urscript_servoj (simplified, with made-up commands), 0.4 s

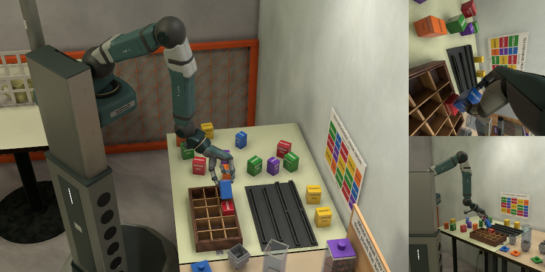R joints 73 54 127 -51 -53, 189 -473 142, -34 -52 -79, 84 -54 -1, 22, tips 14 20 124, 15 71 125, 6 44 67. Torso joints 777. Base. Camera -827 -1345 1356, 58 55 -60, 68 -73 -2
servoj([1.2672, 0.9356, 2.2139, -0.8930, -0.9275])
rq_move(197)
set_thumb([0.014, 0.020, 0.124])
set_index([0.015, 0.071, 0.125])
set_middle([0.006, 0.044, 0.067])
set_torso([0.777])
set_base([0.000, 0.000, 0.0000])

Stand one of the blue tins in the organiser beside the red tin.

servoj([1.2366, 0.8969, 2.0606, -0.4271, -0.7537])
rq_move(236)
set_thumb([0.016, 0.026, 0.123])
set_index([0.016, 0.065, 0.124])
set_middle([0.006, 0.044, 0.066])
set_base([0.000, 0.000, -0.0002])
